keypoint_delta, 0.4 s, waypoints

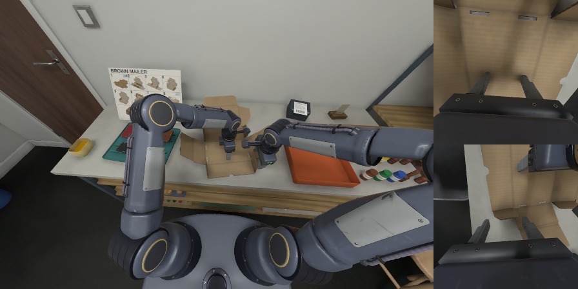R 184 545 344, -2 98 21, -11 -21 97, 72. L 57 635 442, 0 100 0, 11 0 -99, 69. Base. Camera 649, 0 79 61, 100 0 0

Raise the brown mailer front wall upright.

R500508502 L499513500501501495500501504 B500500500
